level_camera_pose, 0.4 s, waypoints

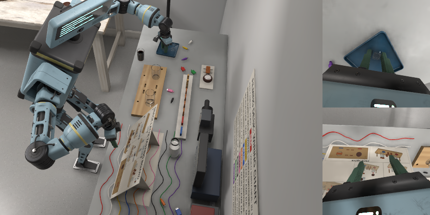R -191 1311 779, 13 99 1, -11 0 99, 72. L 57 1474 1578, -1 100 0, -49 0 87, 28. Base. Camera 1492, 2 80 59, 100 -2 0
R452828445513599501489500599072 L514869645499600500451500587028 B500500500

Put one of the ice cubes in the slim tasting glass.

L514866645499600499451500587017
